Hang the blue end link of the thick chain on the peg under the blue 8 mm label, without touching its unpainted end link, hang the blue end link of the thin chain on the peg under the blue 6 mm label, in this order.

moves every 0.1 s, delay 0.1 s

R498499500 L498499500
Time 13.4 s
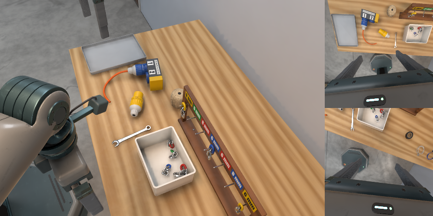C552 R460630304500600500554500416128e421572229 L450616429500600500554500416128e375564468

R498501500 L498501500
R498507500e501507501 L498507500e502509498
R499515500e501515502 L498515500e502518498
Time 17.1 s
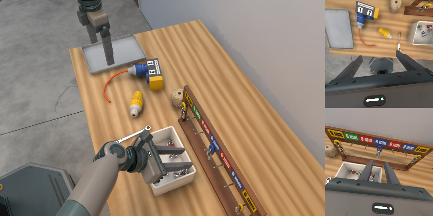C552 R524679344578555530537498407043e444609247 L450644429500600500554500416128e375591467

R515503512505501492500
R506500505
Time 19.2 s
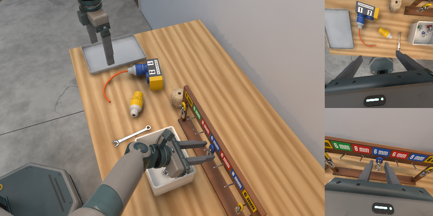C552 R542683351583546532536500407043e454612261 L450644429500600500554500416128e375591468

hold
hold
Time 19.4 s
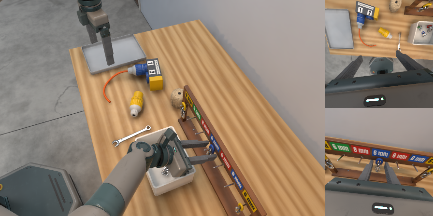C552 R544683352583546532536500407043e454612262 L450644429500600500554500416128e375591468

R498498500500500499460
R498498500500500499460
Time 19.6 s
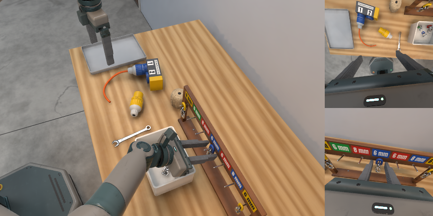C552 R544683352583546532536500407040e454612262 L450644429500600500554500416128e375591468

R499499500500500500473
hold
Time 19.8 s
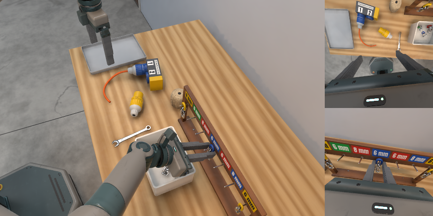C552 R543683352583545532536500407026e454612262 L450644429500600500554500416128e375591468

hold
hold
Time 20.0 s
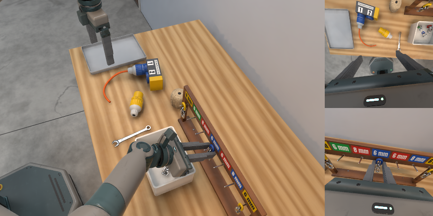C552 R544683352583546532536500407026e454612262 L450644429500600500554500416128e375591468

R496496499
R492494498
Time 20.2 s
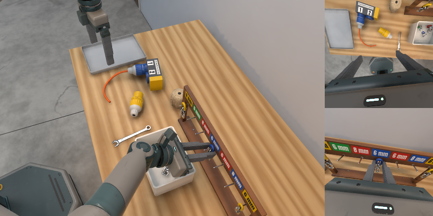C552 R543683352583546532536500407026e454612262 L450644429500600500554500416128e375591468

R484491494e494502487
R476490491
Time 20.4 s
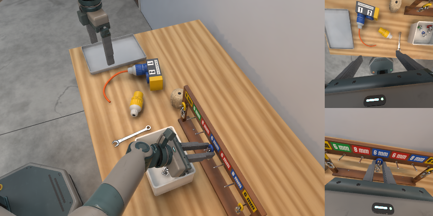C552 R542682351583546532536500407026e454612261 L450644429500600500554500416128e375591468

R470491487
R470492484
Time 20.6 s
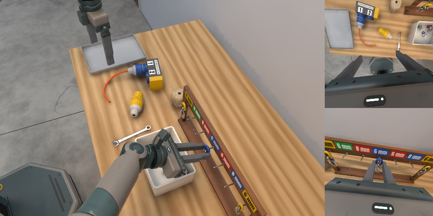C552 R538680349583546532536500407026e452612258 L450644429500600500554500416128e375591468

R482494476
R496496468
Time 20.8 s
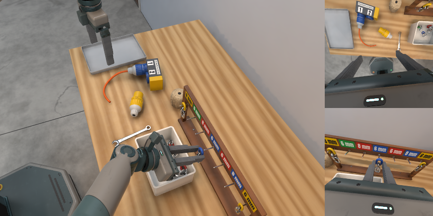C552 R532679345583546532536500407026e448614250 L450644429500600500554500416128e375591468

R510498459
R519499454
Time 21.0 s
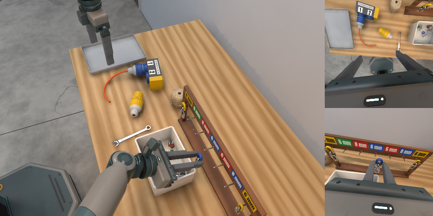C552 R533679338583546532536500407026e444616244 L450644429500600500554500416128e375591468

R523499451500500499500
R523499452
